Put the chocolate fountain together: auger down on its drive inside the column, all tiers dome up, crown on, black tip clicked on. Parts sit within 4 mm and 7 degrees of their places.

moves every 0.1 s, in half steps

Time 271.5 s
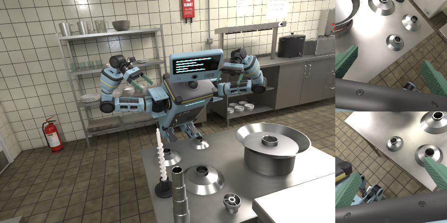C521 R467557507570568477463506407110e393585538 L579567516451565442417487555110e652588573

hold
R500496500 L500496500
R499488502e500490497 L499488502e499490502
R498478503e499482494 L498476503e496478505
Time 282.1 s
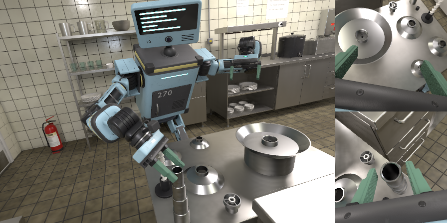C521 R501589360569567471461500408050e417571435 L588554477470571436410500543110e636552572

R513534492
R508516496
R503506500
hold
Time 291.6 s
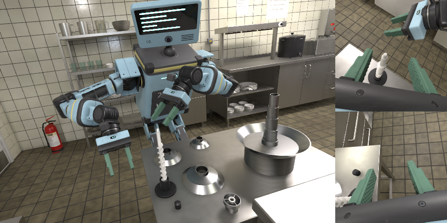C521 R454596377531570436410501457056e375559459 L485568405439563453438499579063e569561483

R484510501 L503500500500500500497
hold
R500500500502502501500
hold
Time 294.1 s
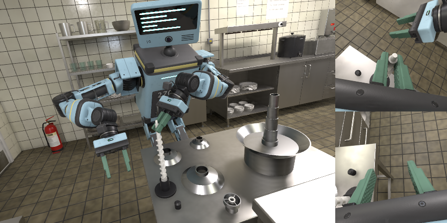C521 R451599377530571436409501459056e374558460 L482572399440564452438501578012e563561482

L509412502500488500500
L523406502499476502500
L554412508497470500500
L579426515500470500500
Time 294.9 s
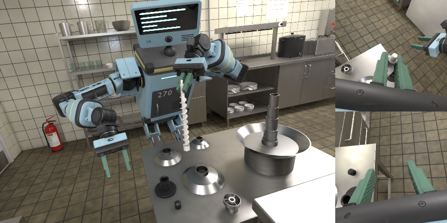C521 R451599377530571436409501459056e374558460 L510541405462563432413501549012e581544485

L597442521501472498500
L597442521500470500500
L597442521500470500500
L597440521500472500500
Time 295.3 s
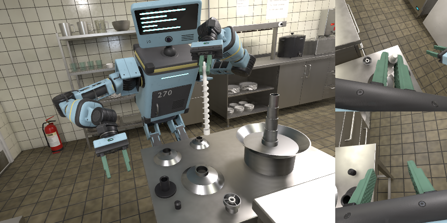C521 R451599377530571436409501459056e374558460 L531528410478563426404501529012e592537490

L596440522500472500500
L598442523500472500500
L598442523500472500500
L598442523502472501500
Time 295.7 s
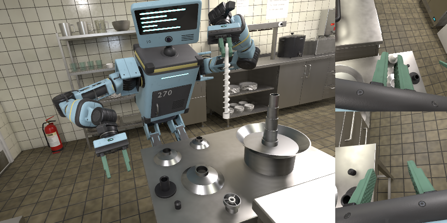C521 R451599377530571436409501459056e374558460 L552515415494563423400501509012e600530496

L596440522503470500500
L596442522501470498500
L596444525498472499500
L599446525500472500500
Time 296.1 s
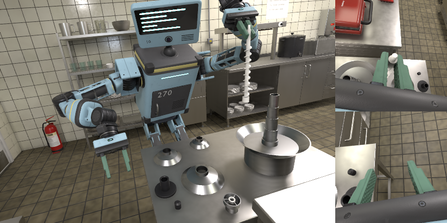C521 R451599377530571436409501459056e374558460 L572503420510564424401501488012e605522503

L604452525500470500500
L604460525500470500500
L605476527500470500500
L601492526500474500500
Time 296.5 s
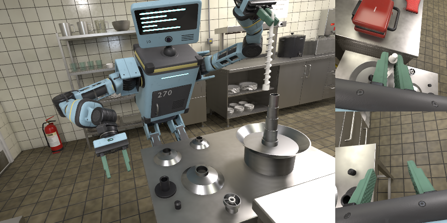C521 R451599377530571436409501459056e374558460 L595495426527564428406501466012e610516509

L571514519500482500500
L537528510500490500500
L512522501
L503508500
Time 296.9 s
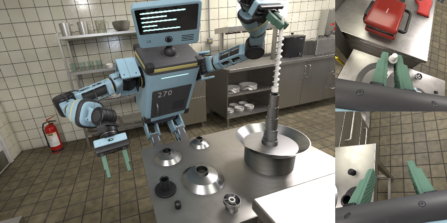C521 R451599377530571436409501459056e374558460 L602500428531564429408501460012e615519513

hold
hold
L500504497
L500508493
L499512494
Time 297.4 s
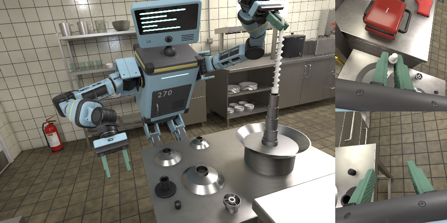C521 R451598377530571436409501459056e374558460 L602500428531564429408501460012e615520513

L500512497
L500514500
L500514500
hold
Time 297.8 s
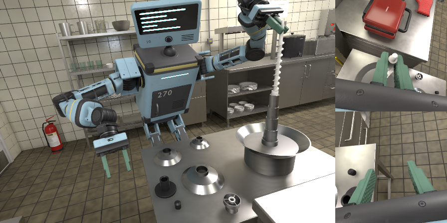C521 R451598377530571436409501459056e374558460 L602503427531564429408501460012e616522513

hold
hold
hold
L500520500
L500542500
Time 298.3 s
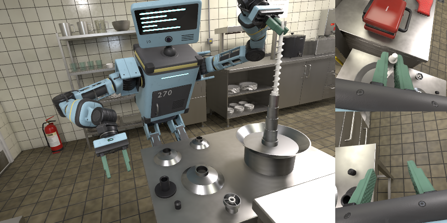C521 R451598377530571436409501459056e374558460 L602504427531564429408501460012e616523513

L503566500
L503584500
L500594500501498498500
L500598500
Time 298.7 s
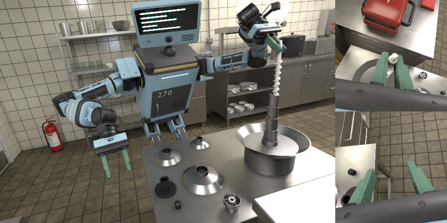C521 R451599377530571436409501459056e374558460 L602522427531564429408501460012e621534516

L500598500
L503598500
L501594498
L501586498
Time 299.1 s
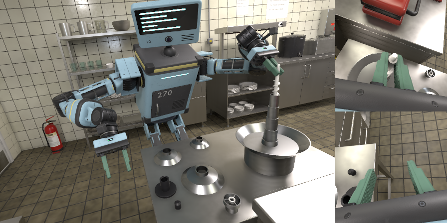C521 R451598377530571436409501459056e374558460 L602543427531564430408501460012e625546520

L500566500
L502548501
L500532500
L500522500
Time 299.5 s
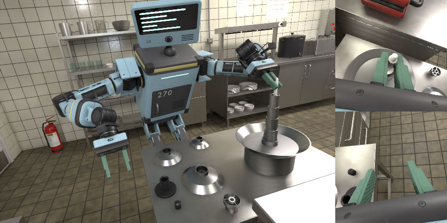C521 R451598377530571436409501459056e374558460 L602555427531564430408501460012e626552523

L501518498
L503518500
L502512501
hold
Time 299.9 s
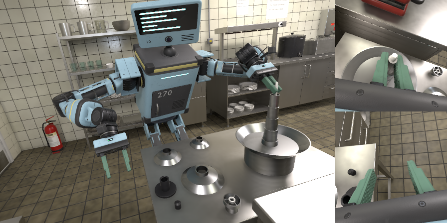C521 R451599377530571436409501459056e374558460 L602558427531564430408500460012e626554524

hold
L500500500501500498523
hold
hold
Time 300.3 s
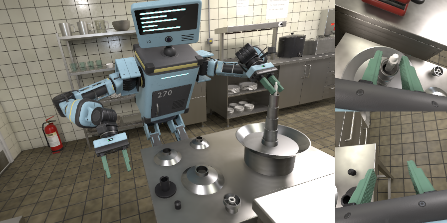C521 R451599377530571436409501459056e374558460 L602558427531564430408501460035e626554524

hold
R503502502500498500503 L499498502
R518506509498494499500 L494496518
R538512519498488499505 L485494536500502500500
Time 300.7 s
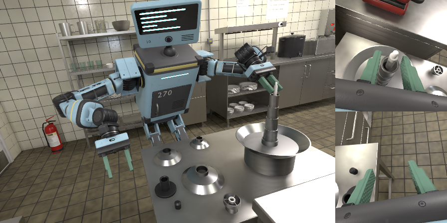C521 R454599378532570436410501456063e374558460 L601558430531564430408501461035e626554524

R563520533498480499500 L471492556500510500500
R582526541497472498504e519522484 L458490566501518498500
R594530545497468498500e526526479 L454492558501526498500
R597530548497468498505 L453496542503534500500
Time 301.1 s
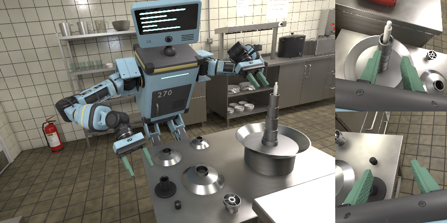C521 R471605388545569443421501439071e378563457 L592556442521564426403502475035e630554531

R598532549497468498500 L455498534506536499500
R597530551498468496504 L457498530504536498500
R596530549498468496500 L459498532503536500500
R597530551497468498505e545536476 L458498533503536500500
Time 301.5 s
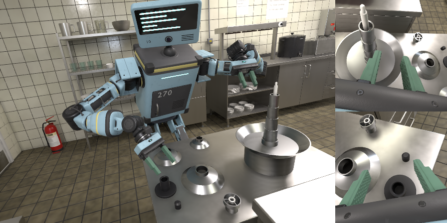C521 R492612399559566454438501422080e386572453 L583555449501566425400503501035e632554537

R597532551497468498500 L458498533504536498500
R596530549498468496504 L458498533504536498500
R592532551500468497500 L458498533503536500500
R587528548497470498500 L458498533503536500500
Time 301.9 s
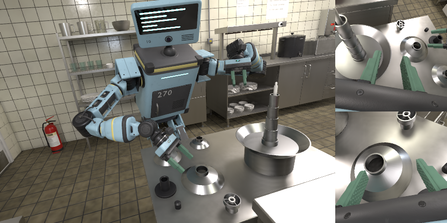C521 R509618408568565466455501411085e398580448 L575555455484568428403504524035e633554541

R571522539497476498500e545520484 L459498534503536500500
R550516527498484499500 L459498534504538498500
R525506514 L458498536504538498500
L458498536504536501500
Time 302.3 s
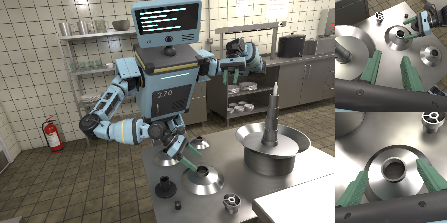C521 R521621415573563474467499406085e405584446 L565554463464570438415503553035e634554543

L459498534504534501500
R500500500500498500500 L462500534503532500500
R500500500 L470500527501526498500
L478498519503520500500
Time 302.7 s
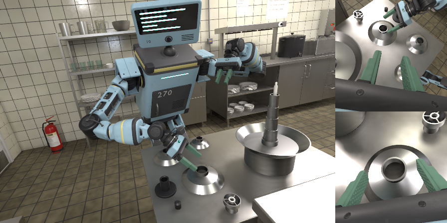C521 R521621415573563475468499405085e405584446 L557554470452571448428502569035e633555542

hold
L499500502
hold
hold
R509518494500500500494 L500500500
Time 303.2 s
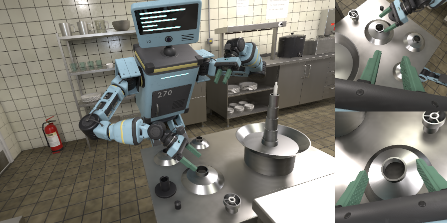C521 R521621415573563475468499405085e405584446 L557554470451571450430502571035e633555541

R519536492502500501486
R524546491
R522540491502502501500 L500500500
R512526494
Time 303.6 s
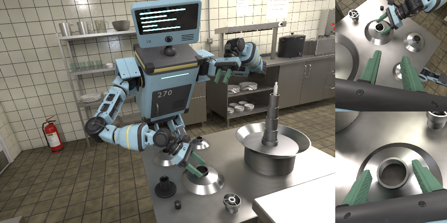C521 R526630413572564475467500406071e411588446 L557554470451571450430502571035e633555541

hold
hold
R500500500500500500460
R500500500500500500460
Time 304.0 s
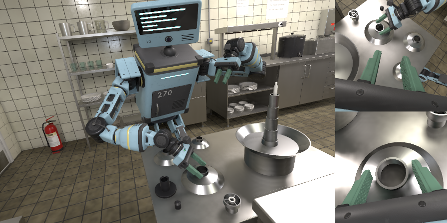C521 R526630412572564475467500406062e412589446 L557554470451571450430502571035e633555541

R500500500500500500460
R500500500500500500460
R500500500500500500490
R500500500500500500490
R500500500500500500490
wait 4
R500478500
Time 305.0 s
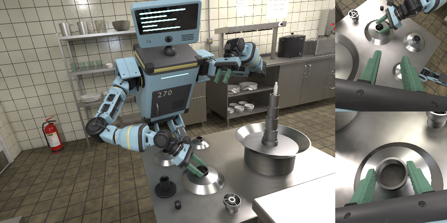C521 R526630412572565475467500406053e412589446 L557554470451571450430502571035e633555541

R503452500500498500500
R512420501e501466478
R521404506501498498500e510462473
R534394508501496498500e526464469
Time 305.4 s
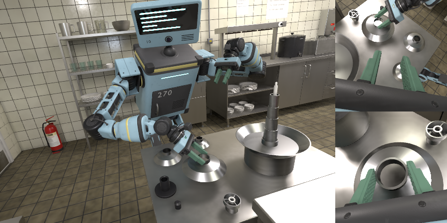C521 R529613413573564476468501405053e412583442 L557554470451571450430502571035e633555541

R544396508e540466467 Le502494504
R548396509498498499500e548464469
R548396509498498499500e553460470
R548396509500496500500
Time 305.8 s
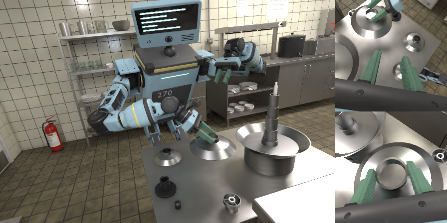C521 R539591415573564478471500404053e422575435 L557554470451571450430502571035e633554542

R548396509500496500500
R547396510
R547398510500498500500
R547396510501496498500
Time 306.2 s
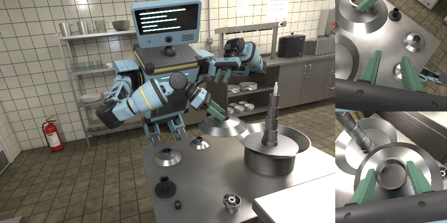C521 R549569418574564480473500404053e435565431 L557554470451571450430502571035e633554542

R547396510500496497500
R547398510498498499500
R550398510498498499500e565428497
R554400511500496500500
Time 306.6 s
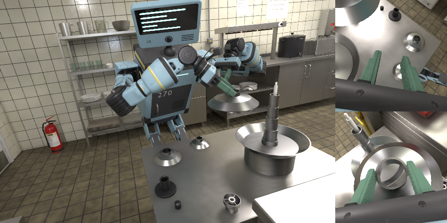C521 R559547420575564481475500403053e449552429 L557554470451571450430502571035e633554542

R560408513
R575424517498498499500
R590440520498496499500
R600464523
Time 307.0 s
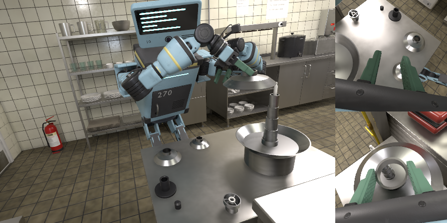C521 R576532424575564484478500402053e467538433 L557554470451571450430502571035e633554542

R608484523500498500500
R610498523498498499500
R603508523500498497500
R577534518500498497500
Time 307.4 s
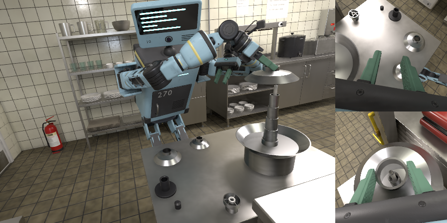C521 R599533430575564485480501402053e487532445 L557554470451571450430502571035e633554542

R546558509
R520574500
R506576499
R500568500
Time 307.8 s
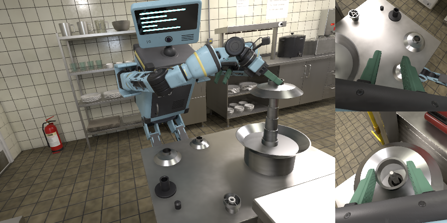C521 R603548430576564485480501402053e490539446 L557554470451571450430502571035e633554542

R499554502
R499530502
hold
hold
hold
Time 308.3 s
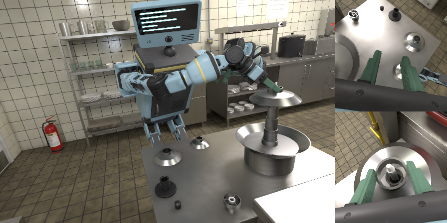C521 R603553430576564485480501402053e489544445 L557554470451571450430502571035e633554542

hold
R501516498
R501536498
R500558500
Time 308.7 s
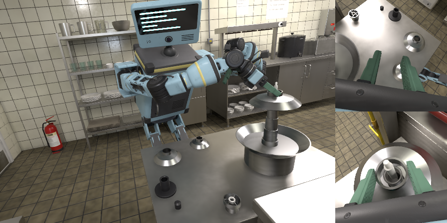C521 R603559430576564485480501402053e488546444 L557554470451571450430502571035e633554542

R500570500
R500580500
R499578502
R499566502
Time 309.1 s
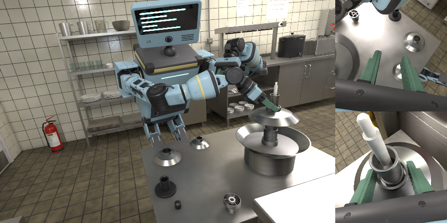C521 R603575430576564485480501402053e486556444 L557554470451571450430502571035e633554542

R500552500
R500540500
R499534502
R499536502
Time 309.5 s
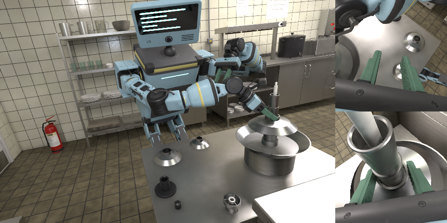C521 R603584430576564485480501402053e486561444 L557554470451571450430502571035e633554542

R499544502
R500546500
R500540500
R499524502
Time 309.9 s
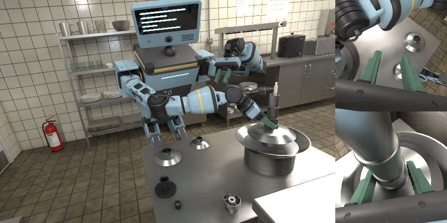C521 R603593430576564485480501402053e485566446 L557554470451571450430502571035e633554542

R499508502
hold
hold
R500502500500498503523
hold
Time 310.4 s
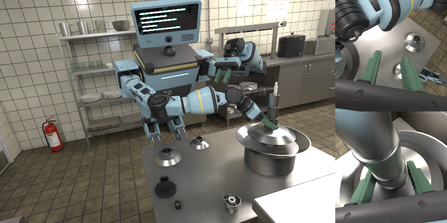C521 R603593430575564485481500402061e485566446 L557554470451571450430502571035e633554542

R500502500500500500500
hold
hold
hold
R489498502
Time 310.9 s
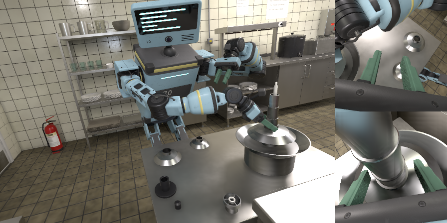C521 R603593430575564485480500402076e485566446 L557554470451571450430502571035e633554542

R470496507
R443492509
R417490510500502500500
R399492504502506501500
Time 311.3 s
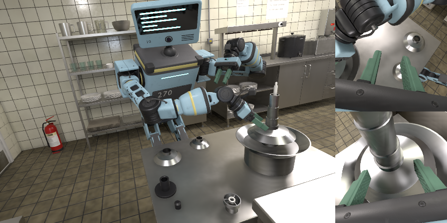C521 R592592432575564485480500402076e474569440 L557554470451571450430502571035e633554542

R393500492502512501500
R392506481502516501500 L493508500500502500503
R390508473502518504500 L481520496
R390508470502518504500 L463538492500504500505
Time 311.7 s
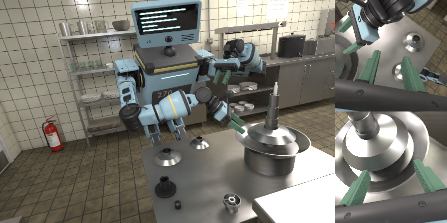C521 R569593429572565477470501405076e454573434 L555556470450571450430502572038e633555541

R389508471502518504500e406504492 L446554489500506500500
R389510471502520504500e402500497 L434566488500508500506
R389508471502520504500e403498502 L430570487500510500500
R390508473502518504500e404498508 L428572489500510500505
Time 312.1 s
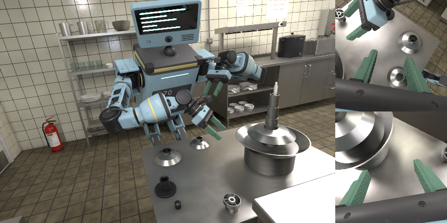C521 R548594423568567469458501409076e433573433 L544567468448571453434502575048e629563532

R390508473502518504500e405496513 L428572489500508500500
R390508473502520501500e404492521 L428572489499508502505
R389508471500520503500e404486525 L427572487499508502500
R390510473502518504500e406482529 L428572486500508500505
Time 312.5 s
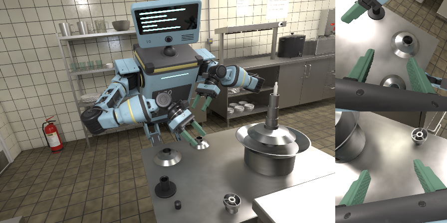C521 R521596416561569460444501417076e412571437 L526585465444571457440502580058e620573523

R390510473502518504500e409480534 L430572487500508500500
R390508473502518504500e413476539 L430572487500508500505
R394508475502518504500e418472543 L428572489500508500500
R407506477502516501500e428472543 L428572489499510502505
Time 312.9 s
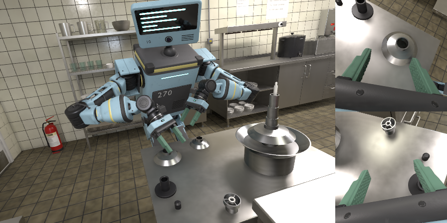C521 R498598410553571453434500425076e393566445 L511600462442571461445502584068e609584516

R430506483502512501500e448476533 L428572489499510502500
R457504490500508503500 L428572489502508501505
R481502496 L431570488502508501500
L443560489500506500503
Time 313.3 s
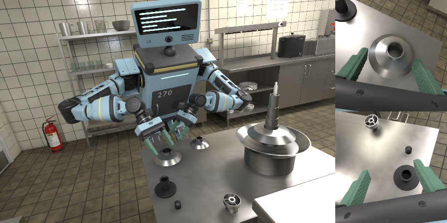C521 R488599408549571450429500430076e385563450 L495616460439571465451501587077e597593512

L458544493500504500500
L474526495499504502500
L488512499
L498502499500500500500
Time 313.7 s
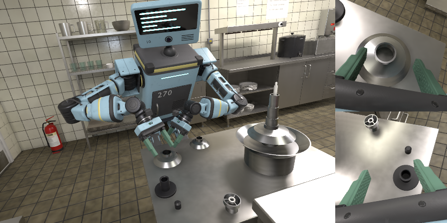C521 R488599408549571450429500430076e385563450 L489622459437570466454501589080e592597511

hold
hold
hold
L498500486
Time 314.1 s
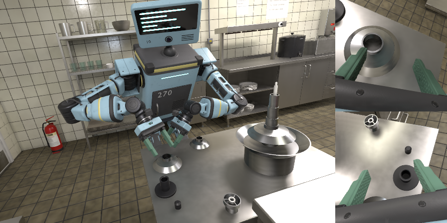C521 R488599408549571450429500430076e385563450 L489622459438570466454501589080e592596511

L496500469502500501497
L490506453
L487516448502500501491
L483532460
